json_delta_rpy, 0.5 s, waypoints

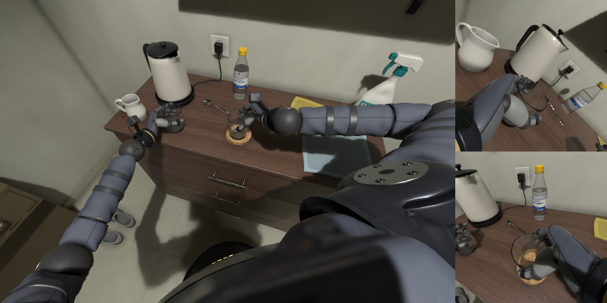R 499 -281 77, 41 51 -76, 78 -63 0, 74, tips 17 4 125, 20 96 127, 4 90 125, -13 90 122, -28 92 108. L 653 -96 63, 10 -97 -24, -100 -10 -1, 71, tips 14 -12 123, 22 -111 122, 4 -85 127, -13 -90 121, -33 -93 105. Camera 112 -33 556, 50 -26 -83, -46 -89 0

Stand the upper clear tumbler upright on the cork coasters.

{"right": {"position": {"x": 0.2, "y": 1.1, "z": -4.4}, "rotation": {"roll": 0.0, "pitch": 0.4, "yaw": 0.0}, "grip": 1.00, "thumb": {"thumb_x": -1.5, "thumb_y": -23.0, "thumb_z": -4.2}, "index": {"index_x": 1.1, "index_y": 9.3, "index_z": -2.4}, "middle": {"middle_x": 0.0, "middle_y": 16.4, "middle_z": 0.0}, "ring": {"ring_x": 0.0, "ring_y": 14.4, "ring_z": 0.1}, "little": {"little_x": 0.4, "little_y": 8.7, "little_z": -4.3}}, "left": {"position": {"x": 0.5, "y": -0.3, "z": -2.1}, "rotation": {"roll": 0.3, "pitch": 0.3, "yaw": -0.1}, "grip": 1.00, "thumb": {"thumb_x": 0.5, "thumb_y": 27.6, "thumb_z": -1.9}, "index": {"index_x": -0.8, "index_y": 4.7, "index_z": 2.1}, "middle": {"middle_x": -0.1, "middle_y": -20.7, "middle_z": -2.1}, "ring": {"ring_x": 0.4, "ring_y": -16.6, "ring_z": 0.1}, "little": {"little_x": 4.1, "little_y": -11.3, "little_z": -2.8}}}
